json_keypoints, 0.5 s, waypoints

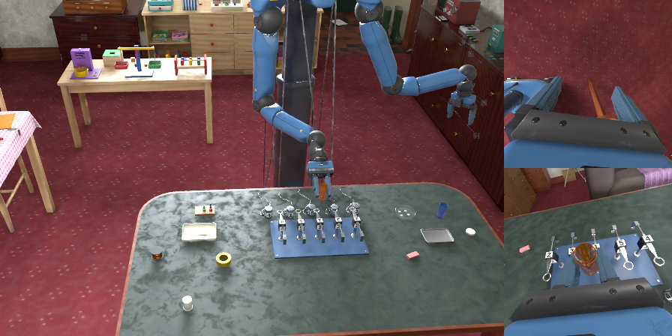R 546 -140 163, 83 -19 -52, -22 -98 0, 33. L 236 690 188, 5 12 -99, 93 36 9, 94. Base. Camera 1778 -803 1257, -78 24 -58, 29 96 1
{"right": {"points": [446.1, -117.6, 226.0, 551.7, -114.2, 163.2, 540.0, -166.3, 163.5]}, "left": {"points": [230.4, 675.4, 306.8, 289.3, 710.1, 192.9, 183.4, 668.9, 182.7]}, "base": [0.0, 0.0, 0.000]}

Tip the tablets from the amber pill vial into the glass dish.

{"right": {"points": [445.7, -118.4, 226.0, 550.3, -119.7, 163.4, 540.8, -162.3, 163.5]}, "left": {"points": [230.1, 674.4, 307.5, 289.0, 709.3, 193.6, 183.2, 668.1, 183.4]}, "base": [14.0, 90.3, 0.026]}
